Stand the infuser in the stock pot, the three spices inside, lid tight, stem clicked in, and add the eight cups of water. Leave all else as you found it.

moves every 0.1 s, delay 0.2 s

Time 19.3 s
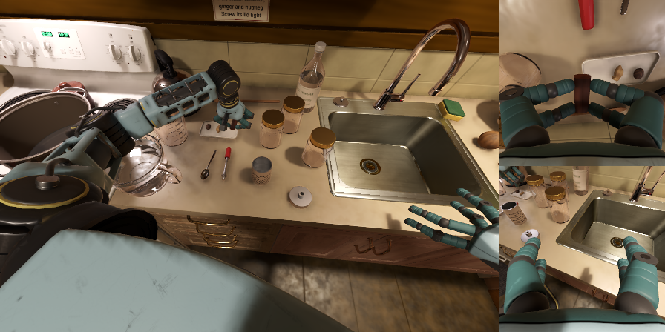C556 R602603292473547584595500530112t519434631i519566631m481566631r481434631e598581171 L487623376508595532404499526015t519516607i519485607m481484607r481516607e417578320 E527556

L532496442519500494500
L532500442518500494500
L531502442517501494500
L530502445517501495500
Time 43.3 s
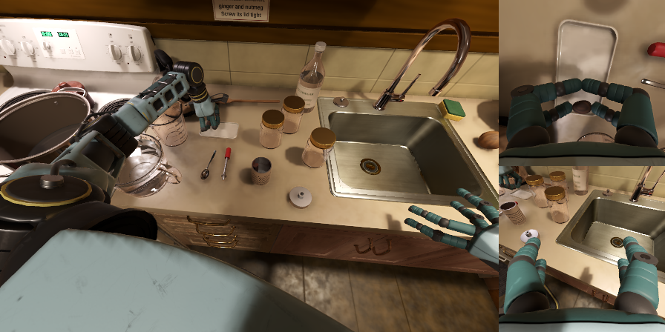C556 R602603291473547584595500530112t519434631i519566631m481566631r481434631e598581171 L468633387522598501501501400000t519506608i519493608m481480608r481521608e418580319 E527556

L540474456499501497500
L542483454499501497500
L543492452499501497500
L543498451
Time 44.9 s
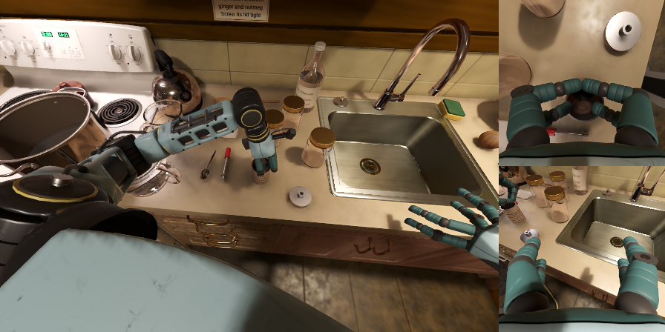C556 R602603292473547584595500530112t519434631i519566631m481566631r481434631e598581171 L513624337529596500498501400000t519506608i519493608m481480608r481521608e426590316 E527556

hold
hold
L499500499
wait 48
L499503499t500501500i500499500m500501500r500499500
L499507499t500509501i500492501m500498500r500501501
Lt500515501i500485501m500496501r500503501
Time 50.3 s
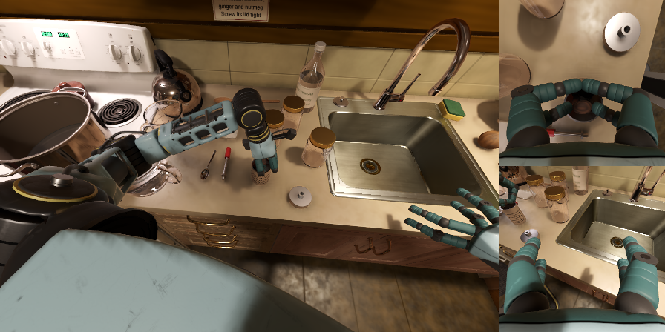C556 R602603292473547584595500530112t519434631i519566631m481566631r481434631e598581171 L513625336529596500498500400000t519507608i519492608m481480608r481521608e426590316 E527556

Lt500516501i500484501m500495501r500504501
L499501500
hold
Lt500502500
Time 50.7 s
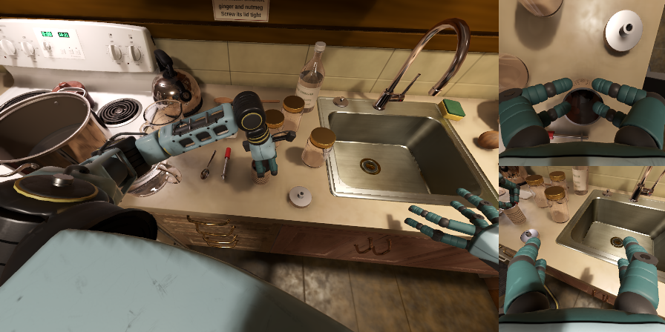C556 R602603292473547584595500530112t519434631i519566631m481566631r481434631e598581171 L513626337529596500498501400030t519523609i519477610m481476609r481524609e426591316 E527556

Lm500498501
hold
L499500499m500497501
L500496498
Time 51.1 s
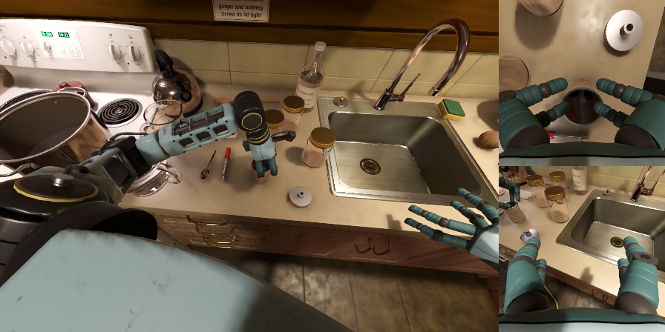C556 R602603292473547584595500530112t519434631i519566631m481566631r481434631e598581171 L513626337529596500498501400033t519525609i519475610m481476609r481524609e426591316 E527556

L501488498500501500500m500497502r500502501
L509483492500505503500t500502501i500498501m500496503r500503502
L522484482501512507500m500498501
L535491473503519511500r500501501
L543499467504523514500m500501500
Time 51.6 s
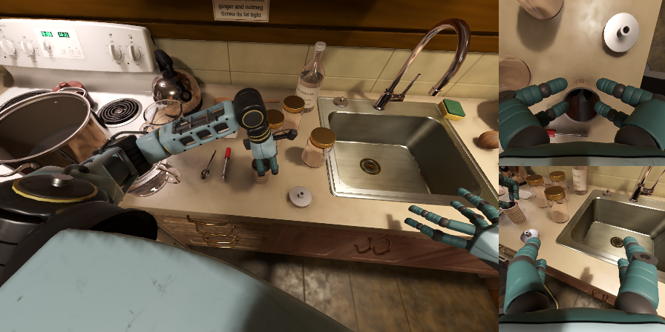C556 R602603292473547584595500530112t519434631i519566631m481566631r481434631e598581171 L515623335527596499495501400035t519525610i519475610m481474611r481526610e431590318 E527556

L544507465504524515500m500501500
L542512466504523514500m500500501
L535514470503520512500m500499500
L527514476503516509500
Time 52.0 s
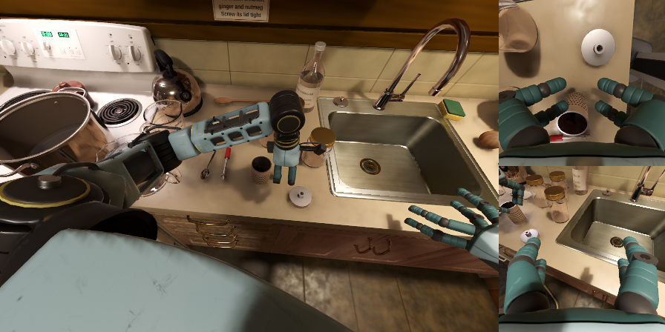C556 R602603292473547584595500530112t519434631i519566631m481566631r481434631e598581171 L528623325511599498470501405036t519526610i519474610m481474611r481526611e452589320 E527556

L518510484502511506500
hold
hold
hold
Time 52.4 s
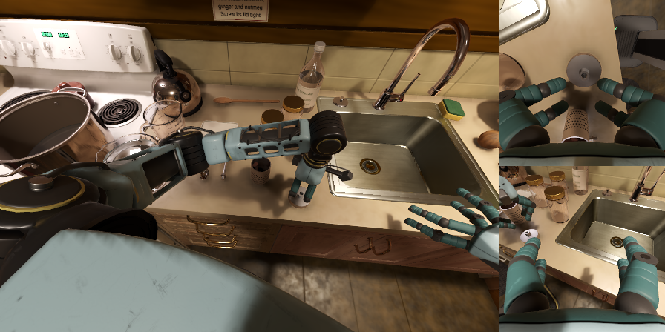C556 R602603292473547584595500530112t519434631i519566631m481566631r481434631e597581171 L538628317499600500453500412036t519526610i519474610m481473611r481526611e463588319 E527556

hold
hold
hold
L498500499
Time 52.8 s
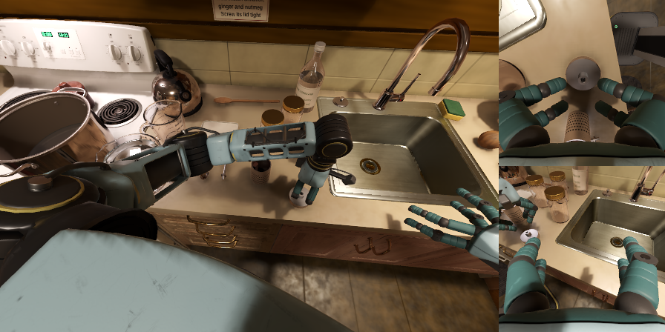C556 R602603292473547584595500530112t519434631i519566631m481566631r481434631e597581171 L538628317499600500452500412036t519526610i519474610m481473611r481526611e463588319 E527556

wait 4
Lt500505506i500495506m500495506r500505506
Lt500517516i500482516m500483516r500517516
Lt500530520i500469520m500469520r500531520
Lt500533514i500469515m500470515r500531515
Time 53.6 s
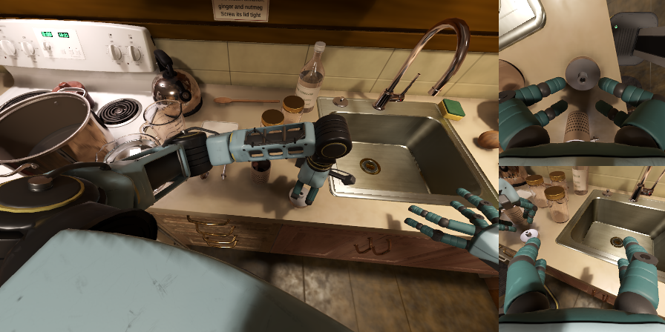C556 R602603292473547584595500530112t519434631i519566631m481566631r481434631e597581171 L538628317499600500452500412056t519537622i519464620m481464621r481535621e463589319 E527556

Li500475507m500475507r500525507
Lt500511500m500486501r500514501
hold
hold
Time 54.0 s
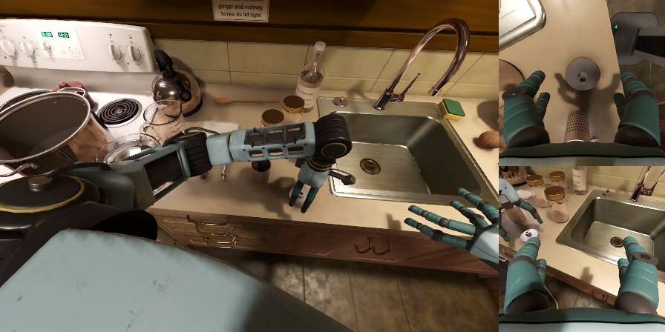C556 R602603292473547584595500530112t519434631i519566631m481566631r481434631e598581171 L538628317499600500452500412112t519565631i519435631m481435631r481565631e463589319 E527556

L498503500t500495500i500506500m500506500r500494500
L498508500t500487500i500512500m500512500r500488500
L498511500r500488500
L498512499500500499500t500488500i500510499m500511499r500489499
L498511499i500510499m500511499r500489499
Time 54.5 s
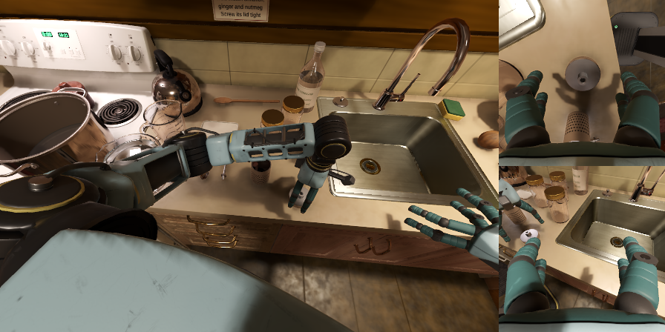C556 R602603292473547584595500530112t519434631i519566631m481566631r481434631e598581171 L538630317499600500452500412095t519555631i519444632m481443632r481556632e463589318 E527556

L498511499t500495500i500509500m500504500r500496500
L498512499t500495500i500505500m500505500r500495500
L498512499t500497500i500504500m500505500r500495500
L498512499t500489500i500516500m500518500r500482500
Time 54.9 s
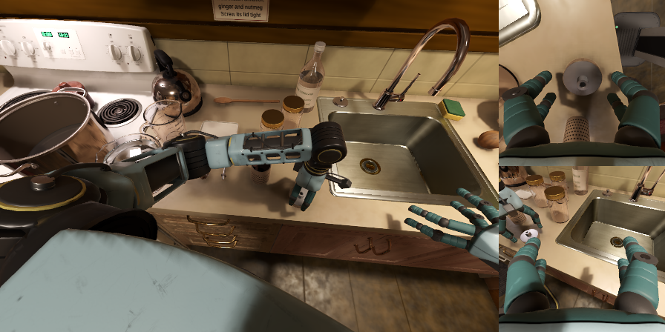C556 R602603292473547584595500530112t519434631i519566631m481566631r481434631e598581171 L538634317500600500452500412078t519547631i519453631m481451631r481548631e462591318 E527556

L498511500t500496500i500506500m500506500r500494500
L499511500t500501500i500499500m500498500r500502500
L499511500i500493500m500493500
L499508499
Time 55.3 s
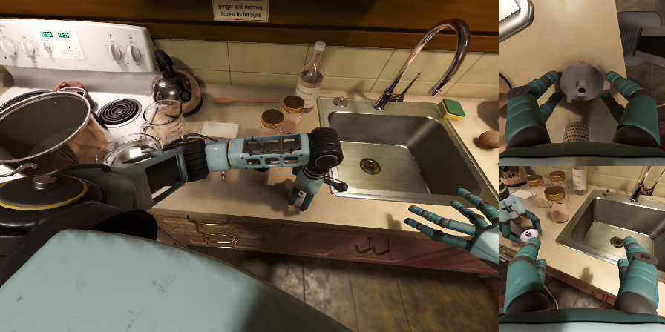C556 R602603292473547584595500530112t519434631i519566631m481566631r481434631e598581171 L537638317500600500452500412064t519541631i519461631m481460631r481539631e461592317 E527556

hold
hold
Lt500495500i500504500m500504500r500495500
Lr500495500
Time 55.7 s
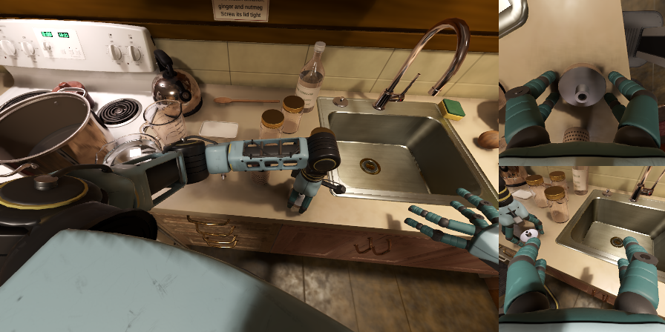C556 R602603292473547584595500530112t519434631i519566631m481566631r481434631e598581171 L537640317500600500452500412073t519545631i519455631m481455631r481545631e461593316 E527556

Lt500495500m500504500
Lt500495500i500504500m500505500r500495500
Lt500495500i500504500m500505500r500495500
Lt500495500i500504500r500495500
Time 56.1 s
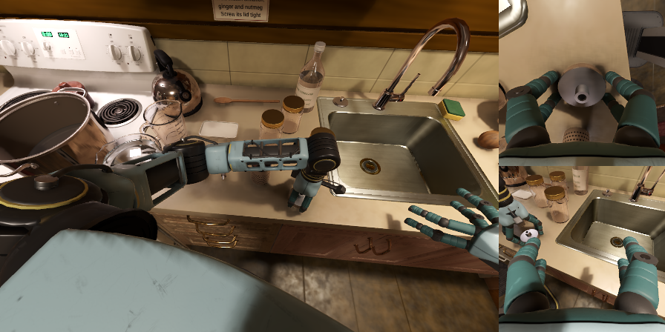C556 R602603292473547584595500530112t519434631i519566631m481566631r481434631e598581171 L537640317500600500452500412062t519538631i519460631m481460631r481539631e461593316 E527556

Lt500495500i500505500m500500499r500499500
Lt500499500i500501500m500501500r500499500
Lt500488498i500520497m500521497r500480497
Lt500476494i500538489m500540489r500462489
Lt500467488i500549479m500550479r500451479
Lt500468489i500547480
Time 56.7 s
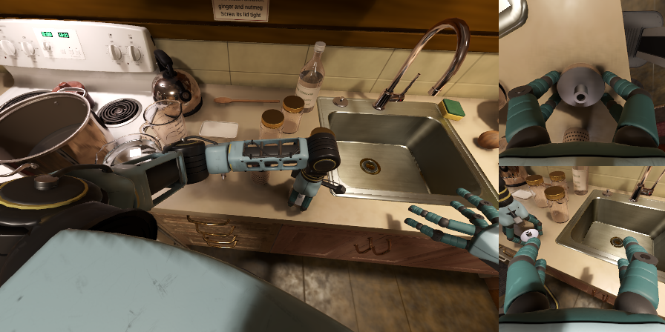C556 R602603292473547584595500530112t519434631i519566631m481566631r481434631e598581171 L537640317500600500452500412054t519534631i519464631m481463631r481536631e461593316 E527556

hold
Lt499470490m500548480
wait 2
L498488500
R496500500500499500500t500506500i500494500m500494500r500506500 L497476500500497500500
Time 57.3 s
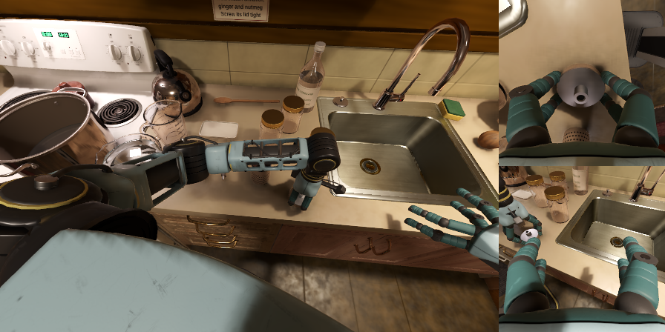C556 R602603292473547584595500530112t519434631i519566631m481566631r481434631e598581171 L537640317500600500452500412052t519533630i519465631m481463631r481535631e461593316 E527556

R486502504501498500500t500512500i500488500m500488500r500512500 L495462502500488500500e501488509
R474504509502496501500t500512500i500488500 L492453504500477500500e499479515
R458507515503494502500t500511500i500489500m500489500r500511500 L488447507500467500500e495470522
R446510519504492503500 L483447510499459500500e490463525
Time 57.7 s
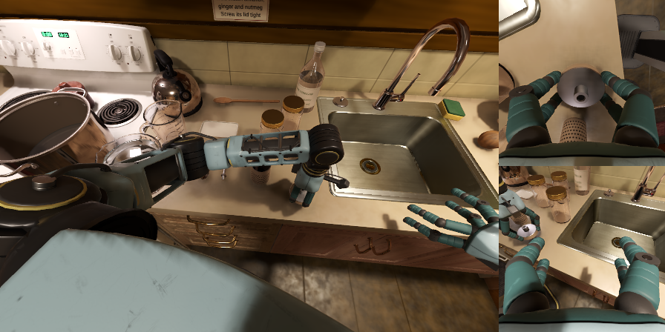C556 R597605294470545584594500533093t519446631i519555631m481555631r481445631e598581172 L536628318500600500467501406052t519533630i519465631m481463631r481535631e461589319 E527556

R439513522505491503500t500509500i500486501m500485501r500515501 L474459516499450500500e478457527
R437514522506491503500t500503500i500497500m500497500r500503500 L465474522499443500500e465458524
R436516522506491503500 L458488526499438501500e458470516
R436517522505491503500t500514499i500480498m500480498r500520498 L455495528499437500500e456486507
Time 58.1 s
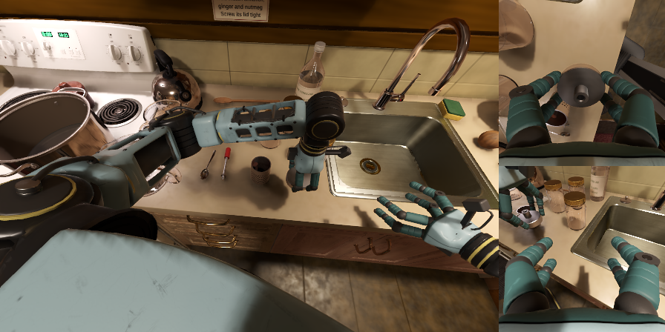C556 R580608300462540583591501541076t519454631i519546632m481545632r481455632e601583178 L529616322501600501515501401052t519533630i519465631m481463631r481535631e454576328 E527556

R436518523505490503500t500500499i500501500m500501500r500499500 L457498526499439500500e459498500
R436519523505490503500t500509500i500486499m500485499r500514499 L460500524499443500500e464501497
R436520523505490503500t500493500i500509499m500509499r500491499 L466501521499451501500e470501496
R436522523505490503500i500507499m500507499r500493499 L473504517499459501500e476501496
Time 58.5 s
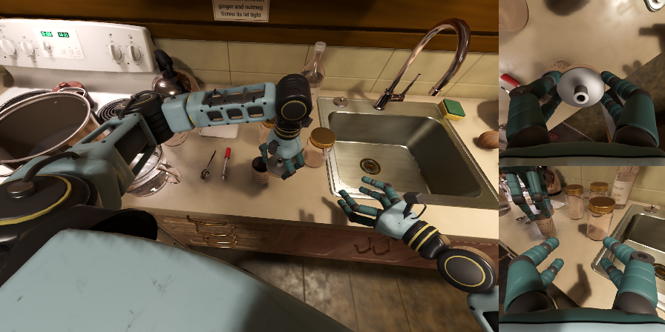C556 R557615309451533581586502551062t519460631i519538632m481538632r481462632e598595188 L514615332501600500581499441052t519533630i519465631m481463631r481535631e440573329 E527556

R437523523505491503500 L480510512500469501500
R438524522505491503500 L487516507500478500500
R439525522505491503500 L493514503500487500500
R441525521505491503500 L497508501
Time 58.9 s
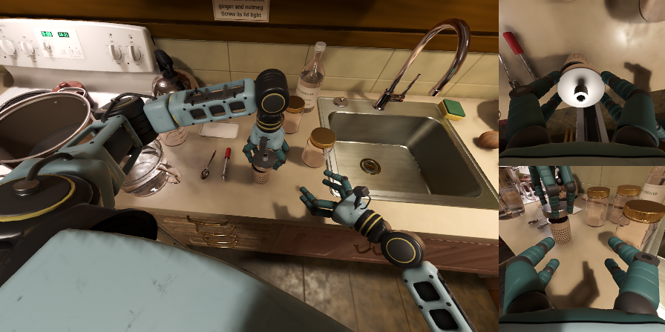C556 R536623317442526577580501560076t519454631i519546631m481546631r481454631e588607199 L508618336501600500596499473052t519533630i519465631m481463631r481535631e433574327 E527556

R450522517504492502500
R461517513503494501500
R476511507502496501500
hold
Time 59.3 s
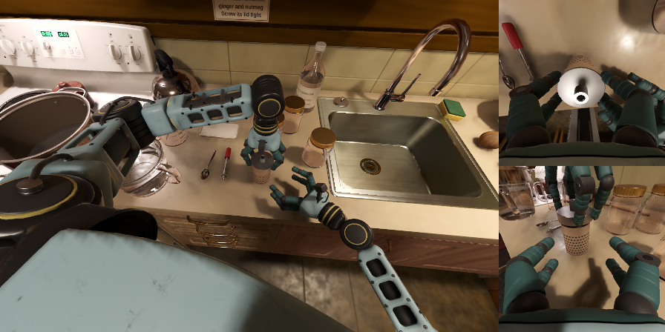C556 R522630323435522573575500566076t519454631i519546631m481546631r481454631e579613209 L507620336501600500597499477052t519533630i519465631m481463631r481535631e432575327 E527556

hold
hold
R500499499
hold
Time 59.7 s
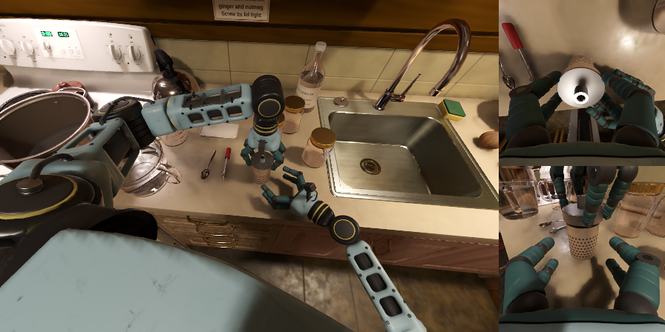C556 R519631324434521572573500568076t519454631i519546631m481546631r481454631e577614211 L508620337501600500597499476052t519533630i519465631m481463631r481535631e432575327 E527556

hold
hold
R501499499 L501499498
hold
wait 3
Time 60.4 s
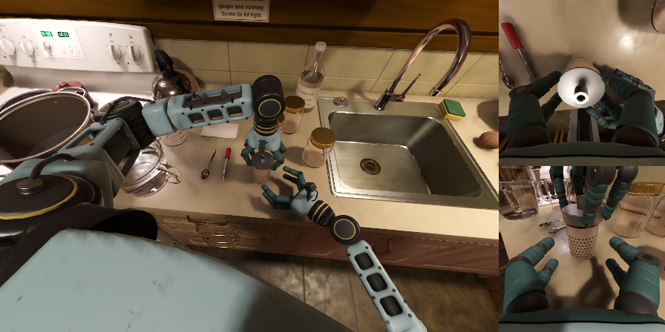C556 R519631324434521572573500568076t519454631i519546631m481546631r481454631e577614211 L508620336501600500597499476052t519533630i519465631m481463631r481535631e433575327 E527556

R492505507 Li501547480m501548480r501453479
R484511515 Li501547480m501548480r501453479
R478514522 Li501547480m501548480r501453479
R476514524 Li501547480m501548480r501453479
R478511522500501499500 Li501547480m501548480r501453479
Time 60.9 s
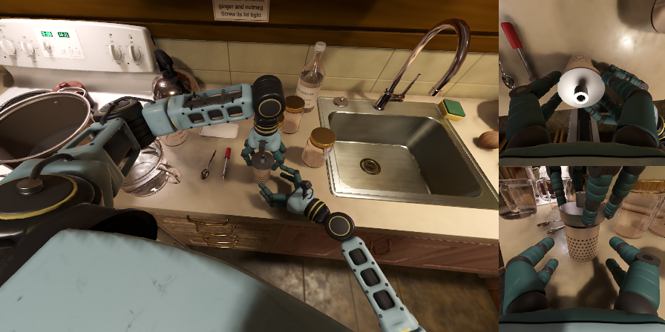C556 R515634328434520572573500568076t519454631i519546631m481546631r481454631e573615215 L508620336501600500597499476052t519533630i519465631m481463631r481535631e433575327 E527556

R482507518 Li501547480m501548480r501453479
R488503511 Li501547480m501548480r501453479
Li501547480m501548480r501453479
Lt499470491i501547480m501548480r501453479
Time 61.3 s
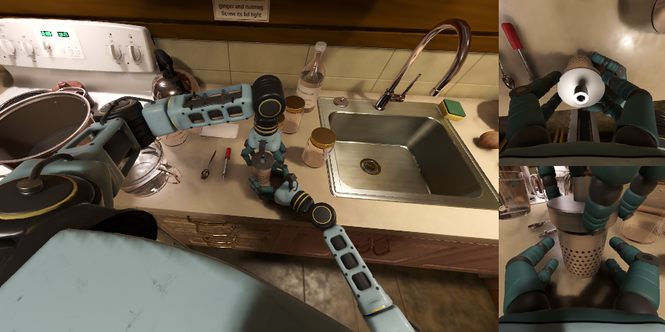C556 R508637335434521572574500567076t519454631i519546631m481546631r481454631e567615222 L508620336501600500597499476052t519533630i519465631m481463631r481535631e433575327 E527556

Rt500505500i500495500m500495500r500505500 Li501547480m501548480r501453479
Li502547480m501548480r501453479
Rt500505500i500495500m500495500r500505500 Li502547480m502548480r502453479
Rt500505500i500495500m500495500r500505500 Li502547480m502548480r502453479
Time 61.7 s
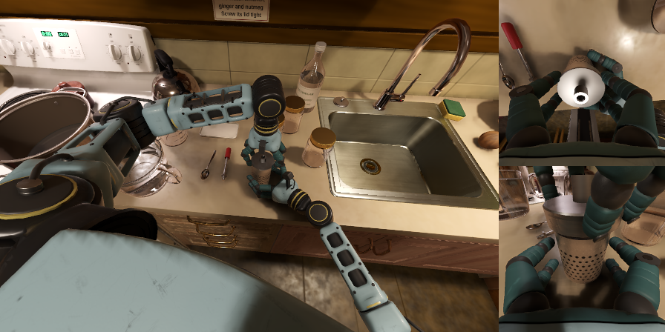C556 R508637335434521572574500567069t519458631i519543631m481543631r481457631e567615223 L508620336501600500597499476052t519533630i519465631m481463631r481535631e433575327 E527556

Rt500505500i500495500m500495500r500505500 Li502547480m502548480r502453479
Rt500505500i500495500m500495500r500505500 Li502547480m502548480r502453479
Rt500505500i500495500m500495500r500505500 Li502547480m502548480r502453479
Rt500501500i500495500m500499500r500505500 Li502547480m502548480r502453479
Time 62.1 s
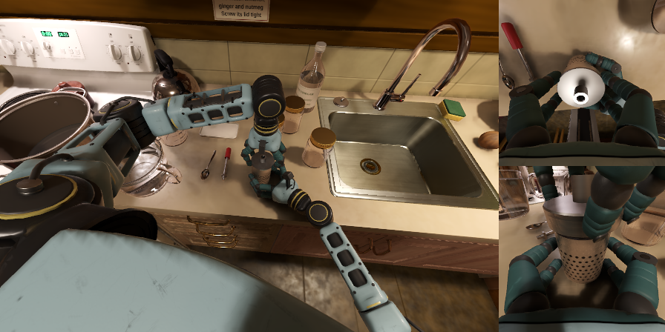C556 R508637335434521572574500567060t519462631i519538631m481539631r481462631e567615223 L508620336501600500597499476052t519533630i519465631m481463631r481535631e433575327 E527556

Rt500506499i500491499m500491499r500509499 Li502547480m502548480r502453479
Rt500518496i500472494m500471494r500528494 Li502547480m502548480r502453479
Rt500530491i500456484m500455484r500544484 Li502547480m502548480r502453479
Rt500533489i500452479m500451479r500548479 Li502547480m502548480r502453479
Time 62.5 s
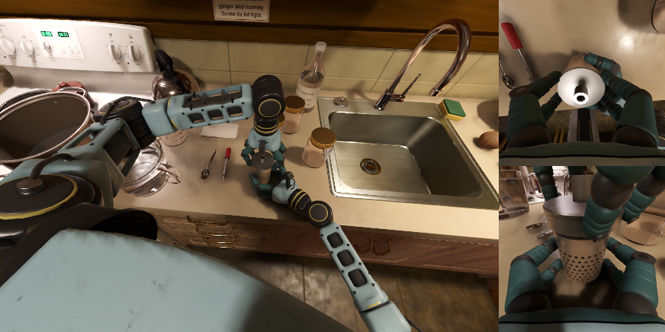C556 R508637335434521572574500567055t519465630i519536631m481537631r481464631e567615223 L508620336501600500597499476052t519533630i519465631m481463631r481535631e433575327 E527556

Li502547480m502548479r502453479
Rt500531490 Li502547480m502548479r502453479
Ri500452479 Li502547480m502548479r502453479
Li502547480m502548480r502453479
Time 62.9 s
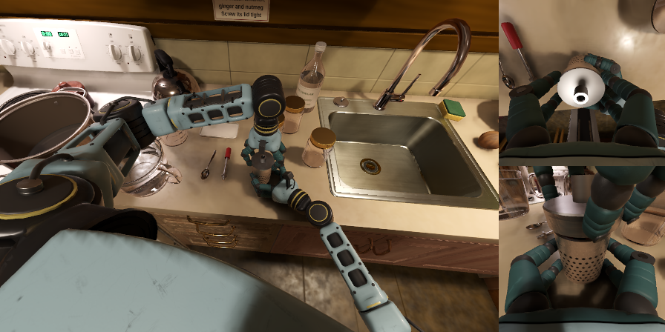C556 R508637335434521572574500567053t519466630i519536631m481536631r481465631e567615223 L508620336501600500597499476052t519533630i519465631m481463631r481535631e433575327 E527556

Li502547480m502548479r502453479
Li502547480m502548479r502453479
Li502547480m502548479r502453479
L500501499i502547480m502548479r502453479
L500505498i502547480m502548479r502453479
L500509498i502547480m502548479r502453479
L500510498i502547480m502548479r502453479
L500509499i502547480m502548479r502453479
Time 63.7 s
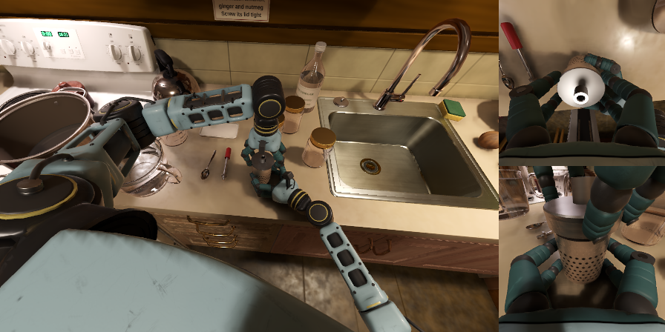C556 R508637335434521572574500567053t519466630i519536631m481536631r481465631e567615223 L508621336501600499597499476052t519533630i519465631m481463631r481535631e433576326 E527556

Li502547480m502548479r502453479
Li502547480m502548479r502453479
Li502547480m502548479r502453479
Li502547480m502548479r502453479
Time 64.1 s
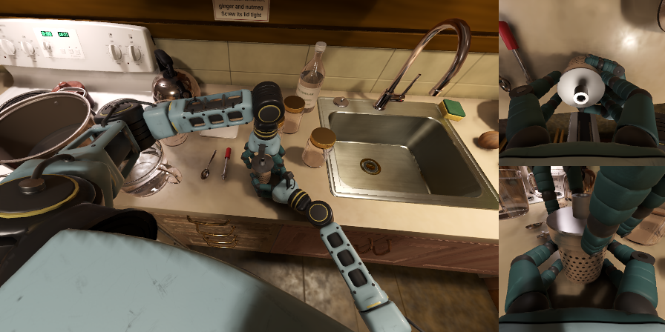C556 R508637336434521572574499567053t519466630i519536631m481536631r481465631e567615223 L508623336500600500597500476052t519533630i519465631m481463631r481535631e433576326 E527556

Li502547480m502548479r502453479
L500501499500502500500t499471491i502547480m502548479r502453479
L500501499500513500500i502547480m502548479r502453479
L500501499500527500500i502547480m502548479r502453479
L500501499501544499500i502547480m502548479r502453479
L500501499501558499500i502547480m502548479r502453479
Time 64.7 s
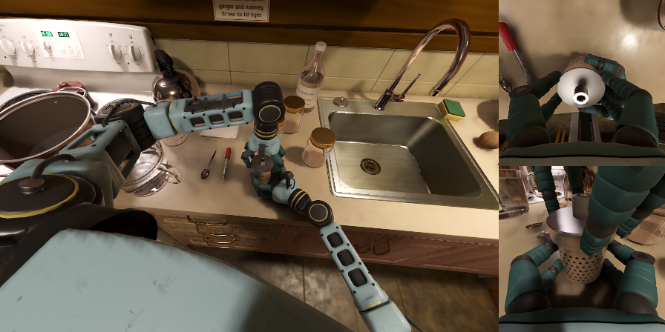C556 R508637336434521572574499567053t519466630i519536631m481536631r481465631e567615223 L508623336500600500594500465052t519533630i519465631m481463631r481535631e433576326 E527556

L500501499501566499500i502546480m502548479r502453479e498491503
L500501499501570500500i502546480m502548479r502453479
L499501500501571500500i502546480m502548479r502453479
L499501500500571500500i502546480m502548479r502453479
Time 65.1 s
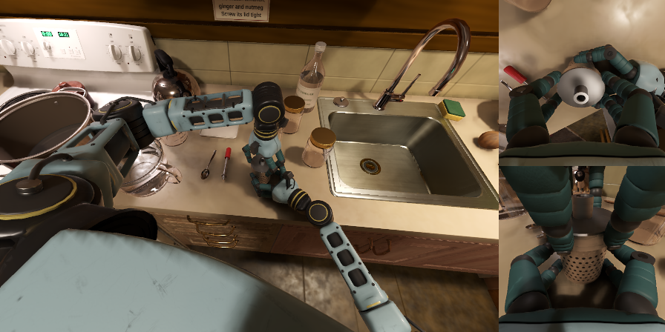C556 R508637336434521572574499567053t519466630i519536631m481536631r481465631e567615223 L508623336500600500548500412052t519533630i519465631m481463631r481535631e432574327 E527556

L499501500500571500500i503546480m502548479r502453479
L500501500501571500500i503546480m503548479r502453479e499491503
L500501500501571500500i503546480m503548479r503453479
L500500501501571499500i503546480m503548479r503453479
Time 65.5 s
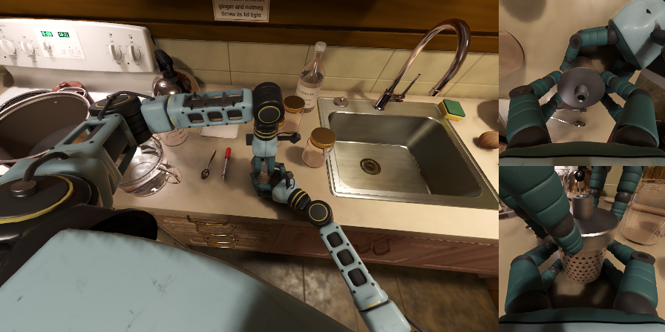C556 R508637336435521573574499567053t519466630i519536631m481536631r481465631e567615223 L508623336500600500469500405052t519533630i519465631m481464631r481535631e432571328 E527556

L500500501501571499500i503546480m503548479r503453479
L500500501501571499500t499470491i503546480m503548479r503453479
L500500501501571500500i503546480m503548479r503453479
L500500501501571500500i503546480m503548479r503453479e500493502
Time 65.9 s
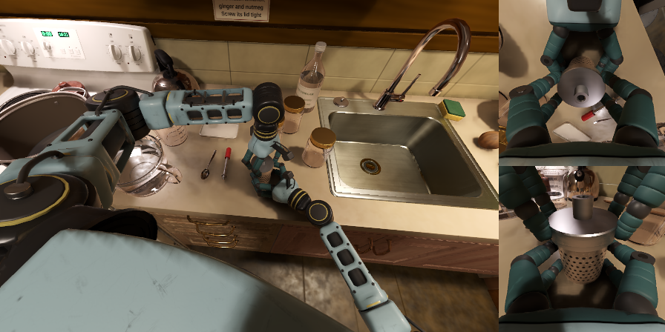C556 R508637336435521573574500567053t519466630i519536631m481536631r481466631e567615223 L507623336500600500409500458052t519533630i519465631m481464631r481535631e432569329 E527556

L501500501501571500500i503546480m503548479r503453479
L501500501500571500500i503546480m503548479r503453479
L501500500500571500500i503546480m503548479r503453479
L501500500500571500500i503546480m503548479r503453478e501493502
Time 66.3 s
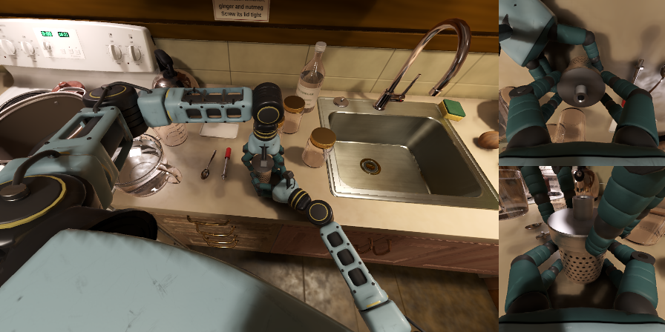C556 R508637336435521573574500567053t519467630i519536631m481536631r481466631e567615223 L507623336500600500408500538052t519533630i519465631m481464631r481535631e432567329 E527556

L501500500501571499500i503546480m503548479r503453478
L502500500501571499500i503546480m503548479r503453479
L502500500501571500500i503546480m503548479r503453479
L502499499501571500500i503546480m503548479r503453479
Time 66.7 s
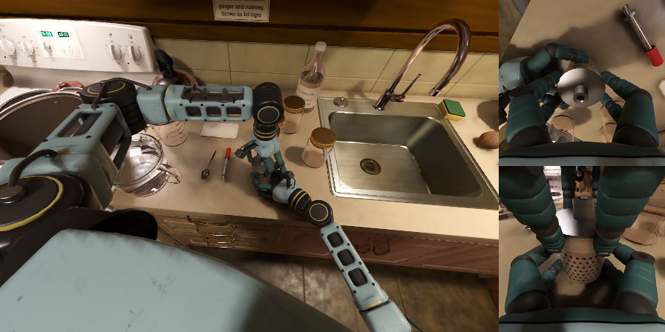C556 R508637336434521573574500567053t519467630i519536631m481536631r481466631e567615223 L507624336500600500455500589052t519533630i519465631m481463631r481535631e431565330 E527556

L502499499501571500500i503546480m503548479r503453479e502493502
L501499499501571500500i503546480m503548479r503453479
L501499499501571500500i503546480m503548479r503453479
L501499499501570500500i503546480m503548479r503453479
